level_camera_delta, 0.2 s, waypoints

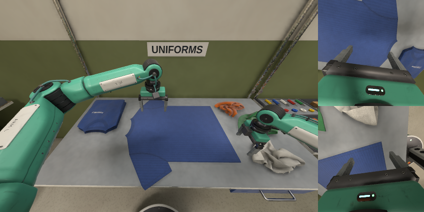R 456 518 307, -1 100 -2, -12 -2 -99, 110. L -28 372 418, 0 100 0, -100 0 0, 110. Base. Head 0 40. Camera 1435, 0 64 76, 100 0 0

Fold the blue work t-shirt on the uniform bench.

R487508503501487499500 L500500500500500500500 B500500500 E499500
